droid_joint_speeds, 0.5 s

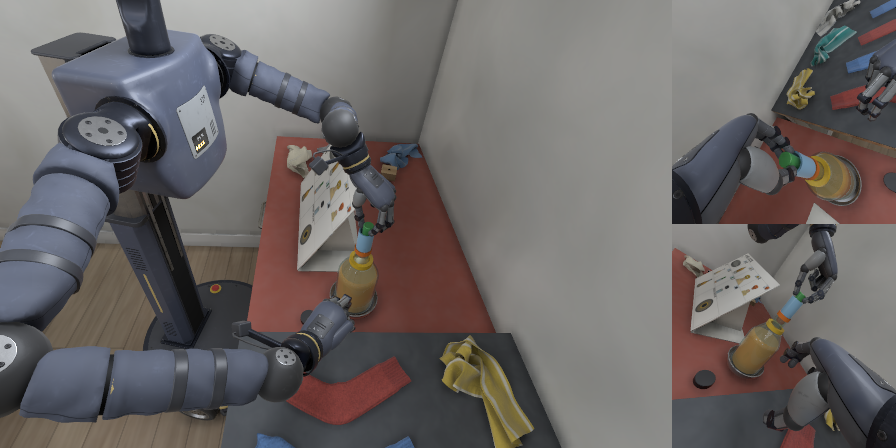R joints 64 76 -91 100 154 -37 -94, 475 -264 932, 16 39 -91, 35 84 42, 73, tips 15 3 124, 24 90 126, 6 91 125, -10 40 66, -21 40 59. L joints 69 11 -67 103 40 -92 54, 517 -71 1046, 0 0 -100, -92 39 0, 14, tips 15 -31 124, 23 -60 126, 6 -60 125, -10 -43 56, -22 -42 51. Torso joints 738. Base. Camera 497 -637 1572, -7 72 -69, 98 17 8

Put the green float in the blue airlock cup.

[0.00, 0.00, 0.00, 0.00, 0.00, 0.00, 0.00, 0.24, 0.000, 0.000, 0.000, 0.000, 0.000, 0.000, 0.000, 0.000, 0.000, 0.000, 0.000, 0.000, 0.000, 0.000, 0.000, 0.00, 0.00, 0.00, 0.00, 0.00, 0.00, 0.00, 0.79, -0.003, 0.033, 0.009, 0.002, -0.023, 0.007, 0.001, -0.019, 0.005, 0.000, 0.000, 0.000, 0.000, 0.000, 0.000, 0.000, 0.000, 0.000, 0.000]
